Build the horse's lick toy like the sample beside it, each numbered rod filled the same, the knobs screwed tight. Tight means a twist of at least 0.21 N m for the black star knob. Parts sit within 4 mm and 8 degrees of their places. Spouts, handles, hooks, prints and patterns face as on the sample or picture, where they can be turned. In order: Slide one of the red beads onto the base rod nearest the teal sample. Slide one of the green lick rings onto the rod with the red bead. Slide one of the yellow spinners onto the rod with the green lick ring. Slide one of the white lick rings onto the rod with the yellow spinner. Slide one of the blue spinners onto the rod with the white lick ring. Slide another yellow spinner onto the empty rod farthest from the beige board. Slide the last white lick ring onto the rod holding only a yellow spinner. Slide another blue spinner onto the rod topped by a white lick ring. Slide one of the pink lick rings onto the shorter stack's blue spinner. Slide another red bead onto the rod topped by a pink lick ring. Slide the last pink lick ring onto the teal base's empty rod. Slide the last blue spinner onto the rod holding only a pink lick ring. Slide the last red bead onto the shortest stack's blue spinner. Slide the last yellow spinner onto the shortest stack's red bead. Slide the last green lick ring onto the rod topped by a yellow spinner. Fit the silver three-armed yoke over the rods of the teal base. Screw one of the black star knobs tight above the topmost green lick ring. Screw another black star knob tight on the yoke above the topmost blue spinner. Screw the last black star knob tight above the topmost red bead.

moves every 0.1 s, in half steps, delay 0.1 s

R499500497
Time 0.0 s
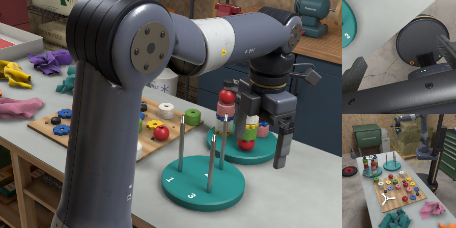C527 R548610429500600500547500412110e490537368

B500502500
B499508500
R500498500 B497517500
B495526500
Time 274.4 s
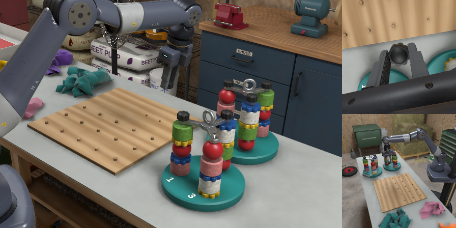C527 R506629549482598511552500585029e450560490

R534452408500480500500
R536456404500480500500
R537462403500480500500
R537472401498480499500
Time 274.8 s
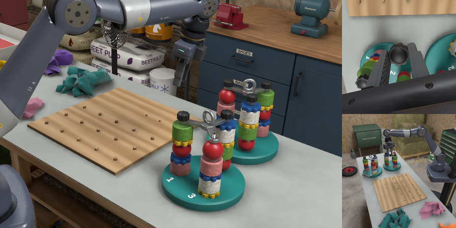C527 R515618526480598508537500593029e452557479

R538478399498480499500
R536488398500482500500
R538498399500482500500
R537508401500480500500
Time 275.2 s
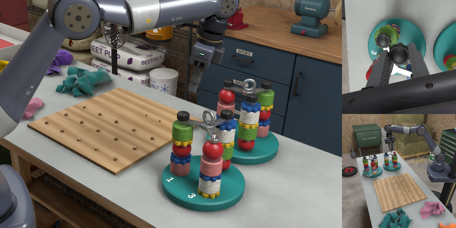C527 R523614507479598505525500597029e455557473

R537520401500478500500
R532534414498480499500
R526544428498482499500
R515540454500486500500
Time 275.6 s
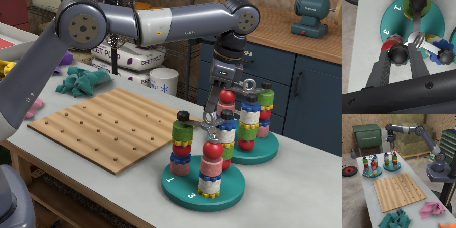C527 R531618486478598502509500600029e461560466

R508528475500492500500
R502512490
hold
hold
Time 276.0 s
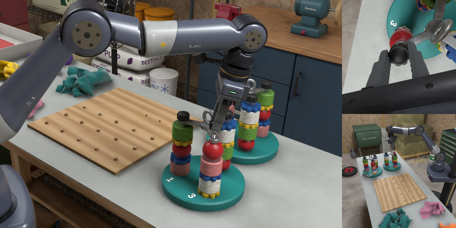C527 R534625480478598500502500600029e463562463

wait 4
R497498501
hold
hold
hold
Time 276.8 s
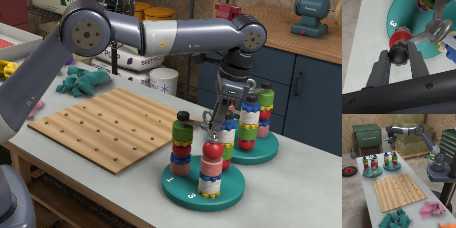C527 R534625480478598500503500600029e463562463

R497506497501498498500
R497514497
R497516497
R499514497
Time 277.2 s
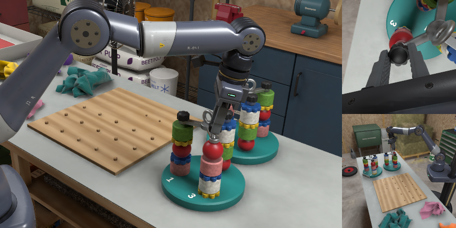C527 R533628480479598500502500600029e463562463

R499512497
R498512499500500500515
hold
hold
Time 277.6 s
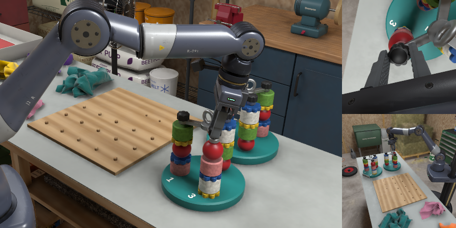C527 R534630480479598500502500600036e463562463

hold
hold
hold
R498498499500500494500
R500498500499500487500
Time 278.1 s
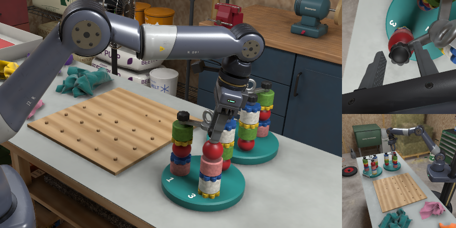C527 R534630480479598500502500600044e463562463

R500498500499500478500
R500500500500500474500
R499500497500500478500
R499500497500500485500
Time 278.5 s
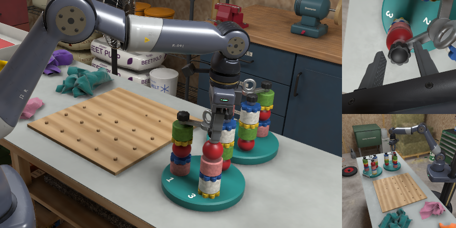C527 R534630480495600500502500600044e456556463

hold
hold
hold
R498498499500500500460
R498498499500500500460
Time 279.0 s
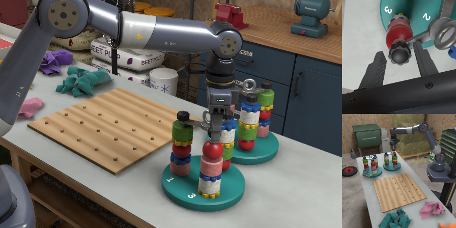C527 R534630480500600500502500600044e453553462

R498498499500500500460
R498498499500500500465
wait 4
R499500497
R499502497500508500500
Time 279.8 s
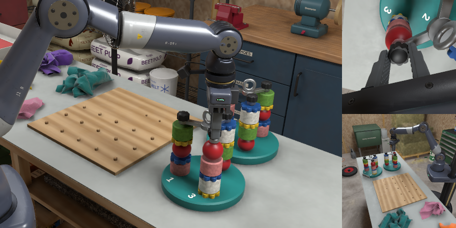C527 R534630480500600500502500600030e453553462

R499502497500548500500
R499502497500588500500
R499502497500608500500
R499502497500610500500
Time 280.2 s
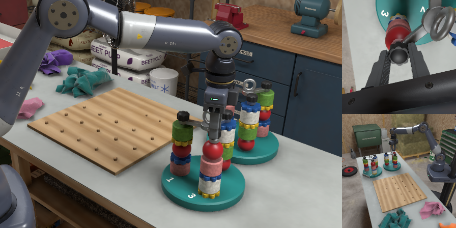C527 R534630480500600500535500594030e453553462

R499502497500614500500
R499502497500612500500
R499502497500612500500
R499502497500614500500
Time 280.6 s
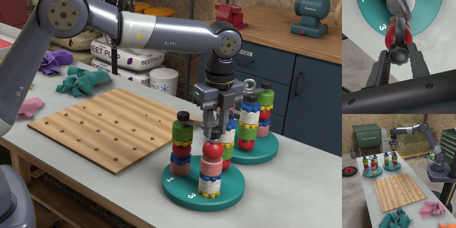C527 R534630480500600500593500538030e453553463

R499502497500614500500
R499502497500612500500
R499502497500610500500
R499502497500610500500
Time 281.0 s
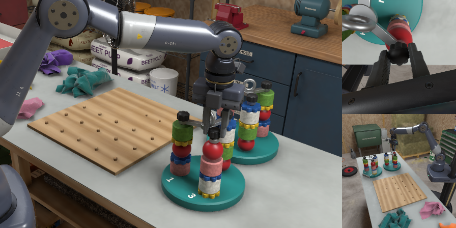C527 R534630480500600500589500455030e453553463

R499502497500612500500
R499502497500612500500
R499502497500612500500
R499502497500612500500
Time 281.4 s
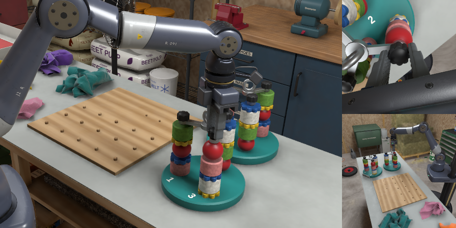C527 R534630480500600500527500404030e453553463

R499502497500614500500
R499502497500612500500
R499502497500614500500
R499502497500612500500
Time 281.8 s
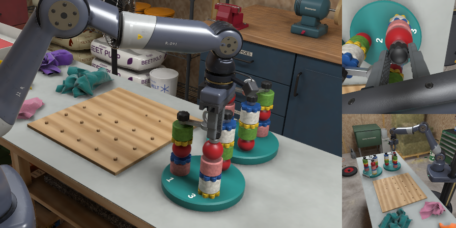C527 R534631480500600500447500415030e453553463

R499502497500612500500
R499502497500612500500
R499502497500612500500
R499502497500612500500
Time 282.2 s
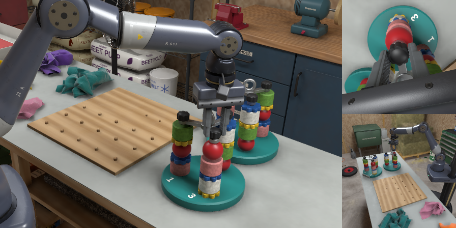C527 R534631480499600500401499483030e453553463

R499502497500612500500
R499502497500612500500
R499502497500614500500
R499502497500604500500
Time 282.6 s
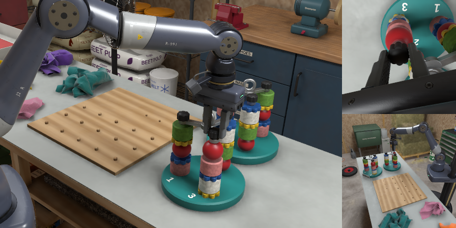C527 R534631480500600500421500562030e453553463

R499502497500566500500
R499502497500526500500
hold
hold
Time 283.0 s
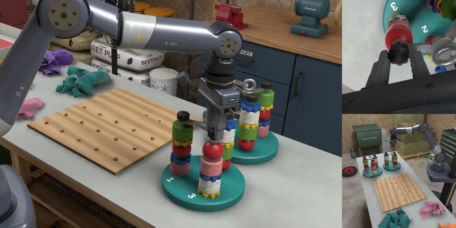C527 R534631480500600500461500592030e453553463

R498498499
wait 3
R499498497500500500513
hold
hold
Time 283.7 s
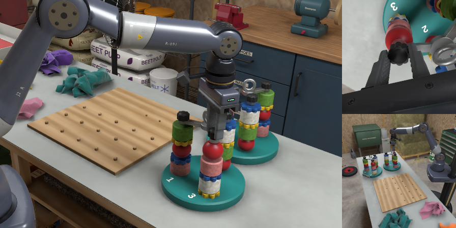C527 R534631480500600500461500592034e453553463

R498500499
R498500499500496500500
R498500499500462500500
R499500497500420500500
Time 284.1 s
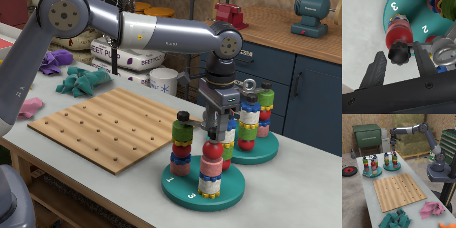C527 R534631480500600500457500590043e453553462

R499500497500396500500
R498500499500390500500
R498498499500390500500
R498498499500388500500
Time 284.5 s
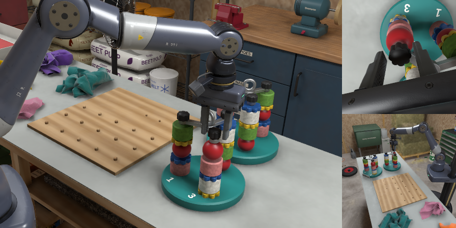C527 R534631480499600500406500534043e453553463

R498498499500390500500
R498498499500388500500
R498498499502388501500
R498498499502388501500
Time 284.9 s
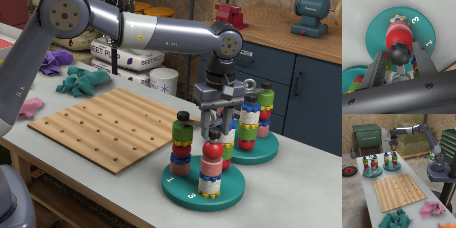C527 R534631480499600499412499453043e453553463

R499498497500390500500
R498498499500390500500
R498498499500388500500
R498498499500388500500
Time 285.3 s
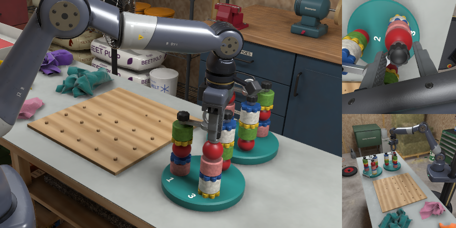C527 R534631480499600500475499403043e453553463

R498498499500388500500
R498498499500390500500
R498498499500390500500
R498498499500388500500
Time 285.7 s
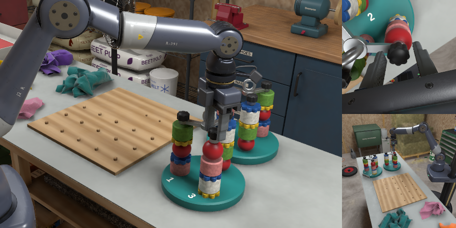C527 R534631480500600499556500417043e453553463

R498500499500390500500
R499500497500390500500
R499498497500390500500
R498498499500390500500
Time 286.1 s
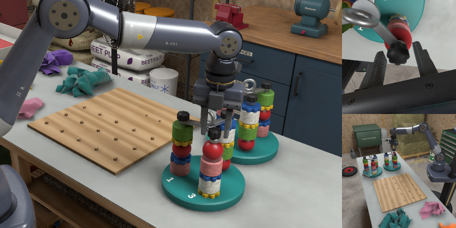C527 R534631480500600499599500486043e453553463

R498498499500388500500
R498498499500388500500
R498498499500390500500
R498498499500390500500
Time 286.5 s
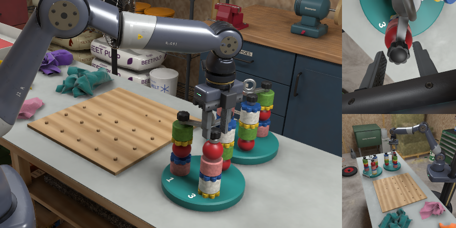C527 R534630480500600499577500564043e453553463

R498498499500388500500
R498498499500392500460
R498498499500426500460
R498498499500472500462
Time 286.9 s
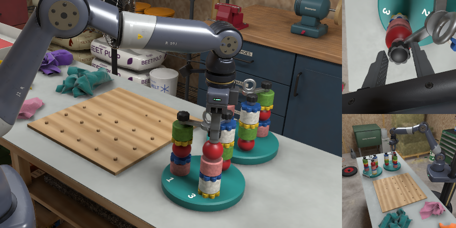C527 R534630480500600500508501600033e453553463

R497498497500498500500
R497498497500508500500
R497498497500542500500
R499498497500584500500
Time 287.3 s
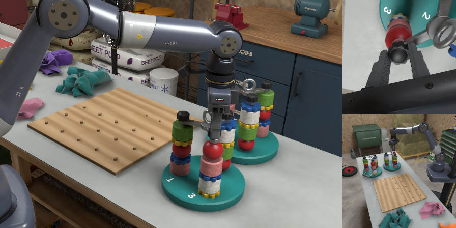C527 R534630480500600500509500600030e453553463

R499498497500604500500
R499498497500610500500
R499498497500612500500
R499498497500610500500
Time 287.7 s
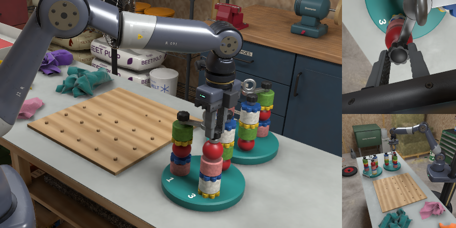C527 R534630480500600500577501564030e453553463

R499498497500610500500
R499498497500610500500
R499498497500610500500
R499498497500612500500
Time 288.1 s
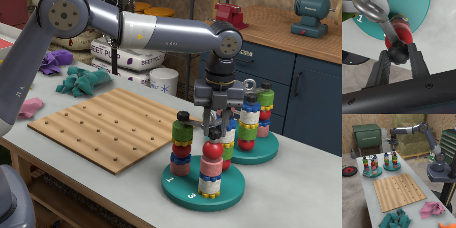C527 R534630480499600500599501487030e453553463

R499498497498610499500
R499498497498610499500
R499498497500610500500
R499498497500610500500
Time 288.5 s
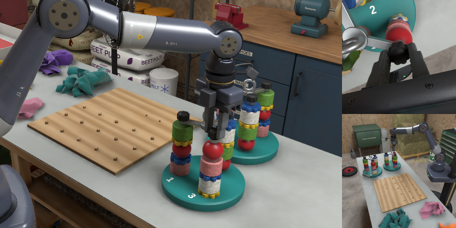C527 R534630480499600500557500418030e453553463

R499498497500610500500
R499498497500610500500
R499498497498612499500
R499498497500610500500
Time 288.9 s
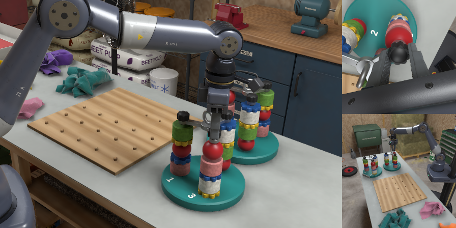C527 R534631480499600500478500403030e453553463

R500498496500610500500
R500498496498610499500
R500498496498612499500
R500498496500610500500
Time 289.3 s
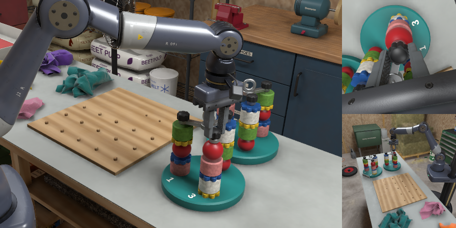C527 R534631480499600500413499451030e453553463

R500498496500610500500
R500498496498610499500
R500498496498610499500
R499498497500610500500
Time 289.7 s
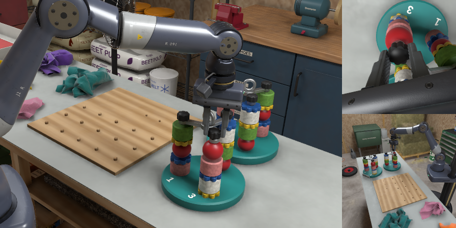C527 R534631480500600500405500531029e453553462

R499498497500610500500
R499498497499608502500
R499498497499574502500
R499498497500532500500
